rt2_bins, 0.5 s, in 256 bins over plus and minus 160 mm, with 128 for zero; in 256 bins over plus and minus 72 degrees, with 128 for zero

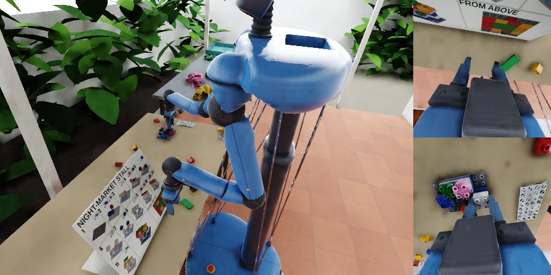R 571 -450 52, 0 0 -100, -3 -100 0, 30. L 260 230 87, 0 0 -100, 0 -100 0, 50. Base. Camera -28 857 898, 21 -81 -55, -96 -28 5

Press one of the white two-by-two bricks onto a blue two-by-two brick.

0 128 128 117 128 128 128 255 128 128 128 128 128 128 120 128 128 128
